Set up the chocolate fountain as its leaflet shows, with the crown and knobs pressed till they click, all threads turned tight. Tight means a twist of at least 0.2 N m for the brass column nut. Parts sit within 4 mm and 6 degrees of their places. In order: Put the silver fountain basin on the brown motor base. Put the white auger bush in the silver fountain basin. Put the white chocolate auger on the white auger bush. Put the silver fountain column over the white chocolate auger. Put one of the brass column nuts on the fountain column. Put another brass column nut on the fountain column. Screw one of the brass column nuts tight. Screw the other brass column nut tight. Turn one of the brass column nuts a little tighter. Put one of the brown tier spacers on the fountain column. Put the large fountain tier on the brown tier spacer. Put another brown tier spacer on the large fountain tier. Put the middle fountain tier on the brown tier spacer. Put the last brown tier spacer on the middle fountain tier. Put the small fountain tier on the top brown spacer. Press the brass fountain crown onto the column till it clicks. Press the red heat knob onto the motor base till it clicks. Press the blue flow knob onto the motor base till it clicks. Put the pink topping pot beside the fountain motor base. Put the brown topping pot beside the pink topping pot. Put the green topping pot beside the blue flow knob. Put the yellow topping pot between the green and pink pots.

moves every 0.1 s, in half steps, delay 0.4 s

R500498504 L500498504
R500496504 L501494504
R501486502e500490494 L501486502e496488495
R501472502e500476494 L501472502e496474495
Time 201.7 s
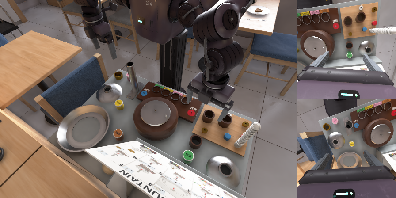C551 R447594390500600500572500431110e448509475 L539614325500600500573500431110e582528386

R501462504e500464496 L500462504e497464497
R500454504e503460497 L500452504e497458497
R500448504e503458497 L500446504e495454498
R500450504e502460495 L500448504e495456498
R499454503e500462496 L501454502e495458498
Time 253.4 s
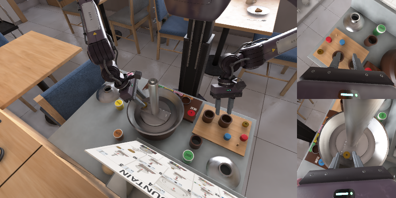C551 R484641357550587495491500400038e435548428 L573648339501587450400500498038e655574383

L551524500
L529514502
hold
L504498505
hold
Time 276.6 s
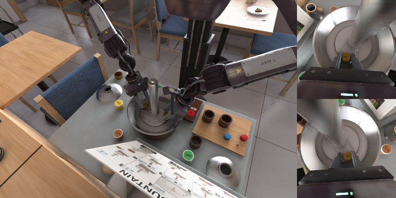C551 R485648357532587462425499434033e430557444 L507648343450587500498500600033e615570343

R501498504500538500500 L500498504498538501500
R503498501500578500500 L500498504500580500500
R500498500500604500500 L498498507500608500500
R500498500499616498500e484534566 L501498508500618500500
R499498503499618498500 L501498508500620500500
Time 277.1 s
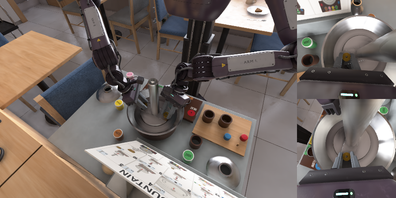C551 R485648357549587491482500402024e435551429 L507649341462587468436500577024e611579347

R500498504499618498500 L503498508500620500500
R498498507499614498510 L503498508500614500510
R500498506499592498509 L505498507500592500509
R503498508499564498500 L504498505500564500500
R505496507500514500500 L501496504500514500500
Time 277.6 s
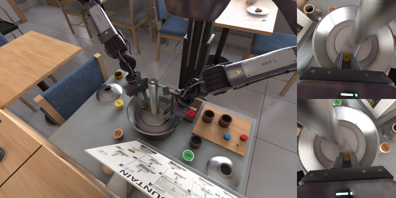C551 R484648356516587453406499467024e431562446 L507649343454587518536500593024e608566339

R503498503500462500500 L500496500500462500500
R503500501500420500500 L501500497500420500500
R507498502500394500500 L499500498498396501500
R507496502497384499500 L499498496498384501500
R506498504499382498500 L499498496501382502500
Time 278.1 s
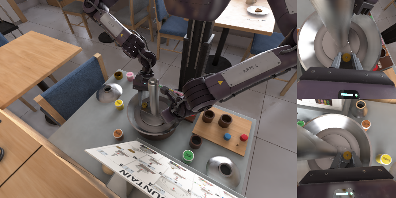C551 R484648357489587451403500522034e436568442 L507648344470587540580500560033e595562336

R504500505500380500500e511462438 L500498496501382502500
R503498503500386500481 L502500495500386500481
R504496505501408497500 L502498495498406501500
R502496506501436497500 L504498499498436501500
R501498504500488500500 L501498502500488500500
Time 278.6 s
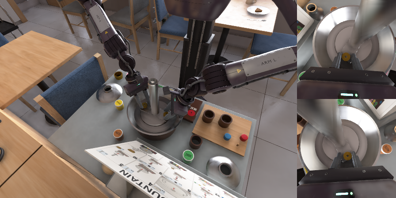C551 R485648357536587466433499426033e431555440 L507649343451587494487500599033e616572344

R503498503499538503500 L500500504499538498500
R503498501500580500500 L500500504499580498500
R500500500500606500500 L500500506499608498500
R500498500500616500500e484534566 L501500508500616500500
R499498503501618497500 L501500508500618500500
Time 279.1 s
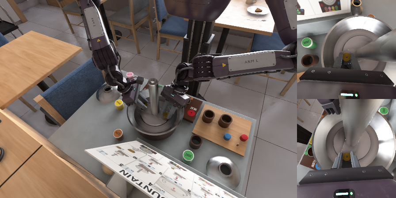C551 R485648357550586491482500402025e435550428 L507648341461587469436499577024e611578347

R499498503501618497500 L503500508498618501500
R500498504499614498510 L505500507498614501510
R500498506499594498509 L505500507498594501509
R503498508499566498500 L504500505498564501500
R504498505499514498500 L501500504498512501500
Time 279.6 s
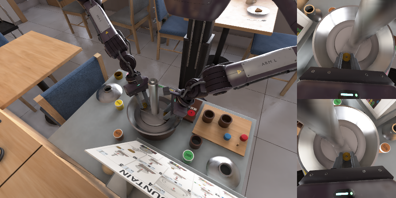C551 R484648356521587455410499456024e430559446 L507648343452586513525499597024e613568341

R503498503499464498500 L501500502497462499500
R503496503499422498500 L500500500497420499500
R507498502500394500500 L497498497498394501500
R504498500498384501500 L499498496501384502500
R505498502499382498500 L500498494501382502500
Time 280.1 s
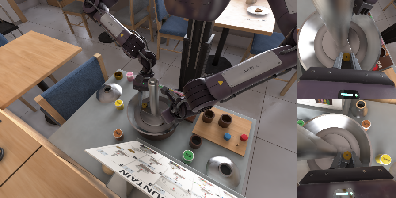C551 R484648356491587451401499517033e434566443 L508649343468586539577499564033e599563337

R504498505499382498500e511462438 L500498494500382500500
R505498507499386498481 L502498495500386500481
R503496508499406498500 L501498497498406501500
R504496505500432500500 L502500499498432501500
R504496505500464500500 L502498499498464501500
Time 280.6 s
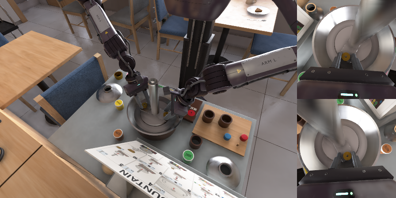C551 R485648357532587462425499434033e430557444 L507649343450587500498500600033e615570343

R503498503500488500500 L503498503499488498500
hold
hold
hold
hold
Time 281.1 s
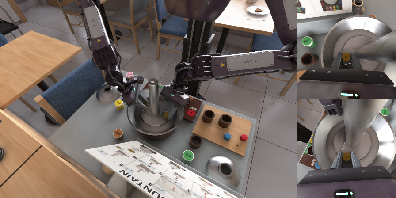C551 R485648357550586494490499401026e436549426 L508649341463586466431499572026e610580348

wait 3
L501496504
hold
hold
R501500504500524500500 L502496506500524500500
R501500502500552500500 L500496506500552500500
R501500502500582500500 L498498507500582500500
R500500500500606500500 L499498509500606500500
R501500502502616499500 L499498509500616500500
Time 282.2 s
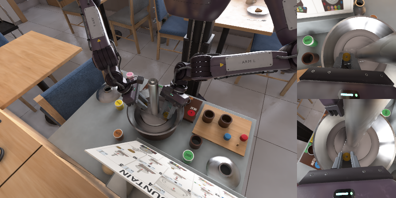C551 R485648357549586491483499401025e435550428 L508649342462587468435500576024e611578347

R499500503501616497500e498534535 L502498510500616500500
R500500504501616497500 L502498510500616500500
R498500507501614497510 L503498509500612500510
R501500508499594498508 L503498509501592502509
R503500508499564498500 L503496508500564500500
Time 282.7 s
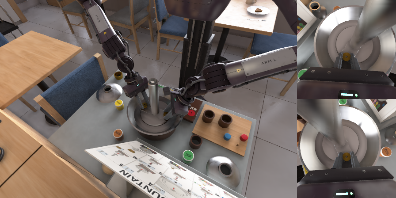C551 R484648356525587457415499447025e430557444 L507649342451587507515500599024e615569342

R505500507499512498500 L501496504500512500500
R505498502499462498500 L501498502500460500500
R503498501500422500500 L501502502500420500500
R506498500500394500500 L497500497498394501500
R504498500499384498500 L498498494500384500500
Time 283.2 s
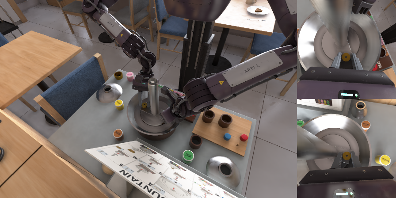C551 R484648356487586451403499524033e435568441 L507648343471586541582500558033e595561336

R505498502499382498500 L500498494500382500500
R506498504500382500500 L500498494500382500500
R507496506500386500481 L502498495500386500481
R504496505502406499500 L504498499498406501500
R501496504502436499500 L503498501498436501500
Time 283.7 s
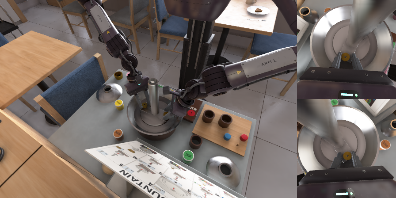C551 R485648357532587462425499434033e430557444 L507649343450587499498500600033e615570343

R501498504500488500500 L501498502498488501500
R503498503498538501500 L500498504500538500500
R501500502498580501500e469526571 L498500505500580500500
R500500500499606498500 L498500507500608500500
R499500503499616498500 L499500509500618500500
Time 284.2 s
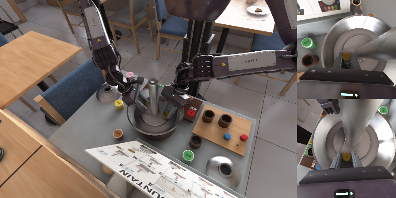C551 R485648357549587492482500402027e435550428 L508648342461587468436500577025e611578347

R499500503500618500500 L502500510498618501500
R498500505501618497500 L502500510498616501500
R498500507501614497510 L503500509498612501510
R501500508499596498507 L503500509498594501509
R503498509499564498500 L503498508498564501500
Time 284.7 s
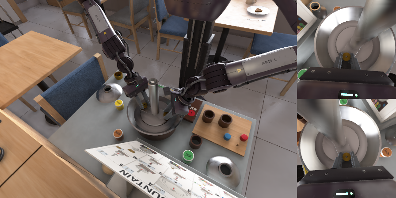C551 R484648356521587455410499456026e430559446 L507648343452586513526499597024e613567340

R505498509499512498500e507502489 L501498504498510501500
R507500508501462497500 L501496502497460499500
R505498502500422500500 L501500502497420499500
R507498502500396500500 L497500497498394501500
R504498500499384498500 L498500494501384502500
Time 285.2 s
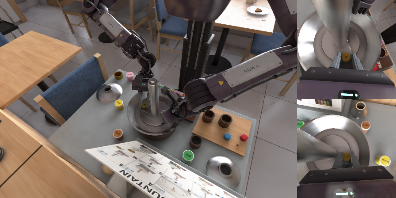C551 R484648356489586451402499521036e435568441 L508649343470586541580500560034e596561336

R505498502499382498500 L500498494501382502500
R507498506499382498500 L500498496500382500500
R505498507502386499481 L500498496500384500481
R502496506502406499500 L501498497500406500500
R503496503499436498500 L502498499498436501500
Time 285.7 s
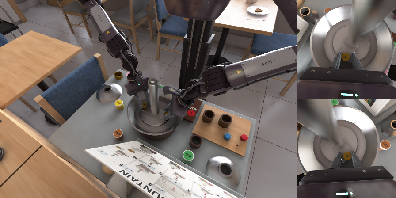C551 R485648357532587462425499434033e430556443 L507649343450587499499500600033e615569343

R504498505500488500500 L503498501498488501500
R503498503500538500500 L501498504500538500500
R503500501500580500500 L500498506500580500500
R501500502500606500500 L499500509500606500500
R501500502500616500500e482534566 L499500509500618500500
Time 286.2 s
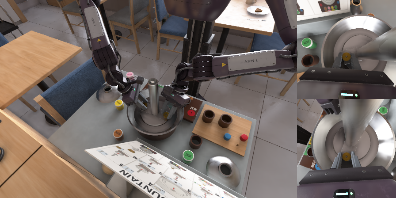C551 R485648357549587491482500402026e435550428 L508649342461587468436500577026e611578346

R499500503499618498500 L502500510500620500500
R500500504499620498500 L502500510500620500500
R500500506499616498510 L503500509500614500510
R501498508499594498507 L503498509500592500507
R503498508499564498500 L503498508500562500500
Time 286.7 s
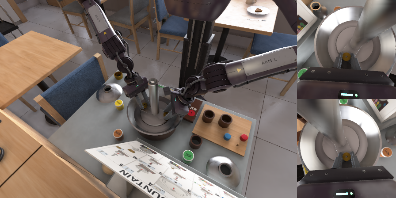C551 R484648356526587458416499446026e430557443 L507649342450587507514500599025e615569342

R505498509499512498500 L503498508499510498500
R507498508499462498500 L501498502497460499500
R505496502499422498500 L500500500498420501500
R506498500500396500500 L499498496500394500500
R504498500500386500500 L500498494500384500500
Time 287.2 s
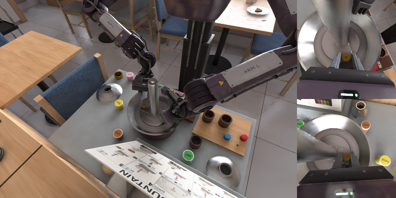C551 R484648356489587451402499521036e435568441 L508649344470586541580499560032e596561336

R505498502499382498500e498460471 L500498494500382500500
R507498506499382498500 L500498494500382500500
R505498507499386498481 L500498496500386500481
R502498506499406498500 L501498497498406501500
R501496504500432500500 L502498499498432501500
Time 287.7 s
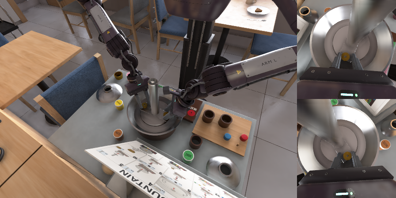C551 R485648357528587459418499443033e430558445 L508649343451587505510500600032e613568341

R504496505500464500500 L503498501498462501500
hold
R504498505500498500500
hold
hold
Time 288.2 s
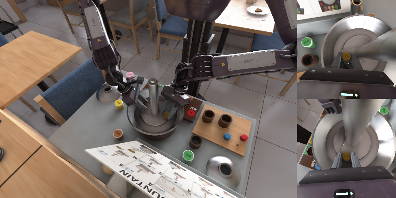C551 R485648357550586494490499401026e436549426 L508649342464587465430500572032e610579347

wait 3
L501500502
hold
hold
R503498503500524500500 L501500502500524500500
R503498503500554500500 L499500503500552500500
R504498500500584500500 L498500505500582500500
R503498501500604500500e471532579 L498500507500606500500
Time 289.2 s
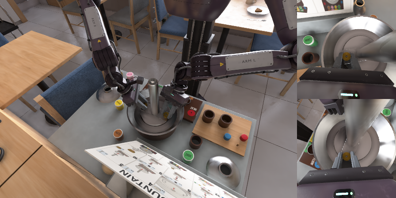C551 R485648357550586495491499400026e437549426 L508649342464587465430500571025e609579347

R503498501499616498500 L498500507500616500500
R501498502499618498500 L501502508500618500500
R500498504499618498500 L502502510500618500500
R500498506499614498510 L502502510500614500510
R500498506499594498507 L503500509500592500507
